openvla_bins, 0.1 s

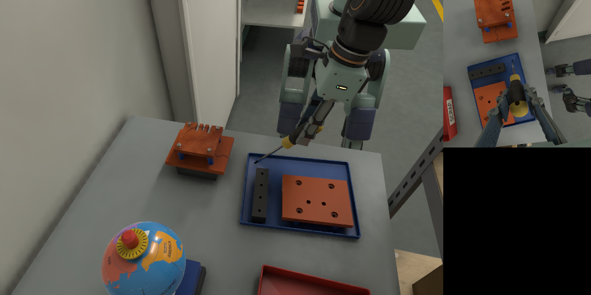R 180 -38 629, -18 64 75, 15 -73 66, 31. Base. Camera 589, -3 -66 -75

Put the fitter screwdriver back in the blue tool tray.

138 137 135 129 132 124 47 128 128 128
